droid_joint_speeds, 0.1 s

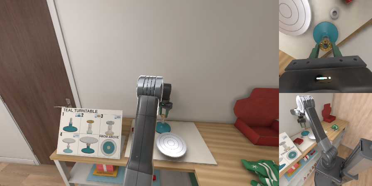R joints 20 46 57 0 78 30, 618 -269 1044, 0 0 -100, 76 65 0, 42. Torso joints 478. Base. Camera -76 -10 1554, 91 -9 -41, -10 -100 0

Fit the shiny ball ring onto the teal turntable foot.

[0.00, 0.04, 0.05, 0.00, -0.09, 0.00, 0.70, -0.001, 0.000, 0.000, 0.00]
